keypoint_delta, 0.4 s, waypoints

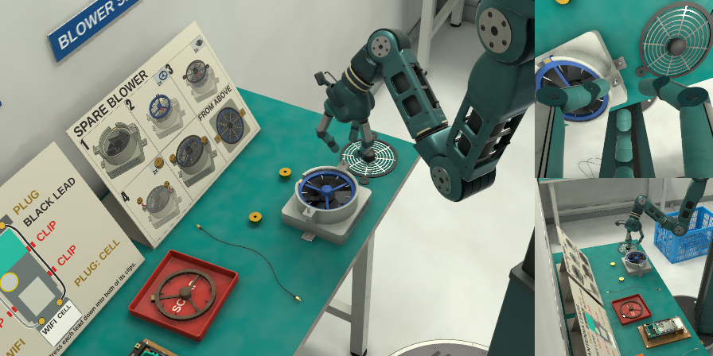R 104 956 1052, 0 100 0, 99 0 11, 37, tips 0 -27 152, 23 14 152, -23 13 152. Camera 1076, -5 70 71, 100 7 0

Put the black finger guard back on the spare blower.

R543512565496500491503500506t500500500i500500500m500500500
